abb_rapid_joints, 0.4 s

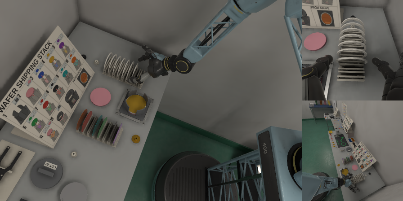R joints 65 63 17 113 -32 -32 75, 595 -471 86, 68 -18 -71, -25 -97 0, 111, tips 0 -68 176, 30 124 157, 0 66 178, -30 123 158. Torso joints 747. Camera 640 159 1008, -13 -45 -88, -98 -9 19
MoveAbsJ [65.3,63.3,16.8,113.1,-31.7,-31.6,75.1], vmax, fine, tool0;
g_MoveTo 111.3;
Set_thumb [0.0,-68.3,176.0];
Set_index [30.3,124.2,157.1];
Set_middle [0.0,66.3,177.9];
Set_ring [-30.3,123.3,158.3];
Set_torso [746.9];

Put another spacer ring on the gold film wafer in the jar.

MoveAbsJ [64.8,65.7,16.1,111.9,-31.4,-33.0,74.1], vmax, fine, tool0;
g_MoveTo 111.9;
Set_thumb [0.0,-68.6,176.0];
Set_index [30.3,123.9,157.2];
Set_middle [0.0,65.9,177.8];
Set_ring [-30.3,124.7,157.3];
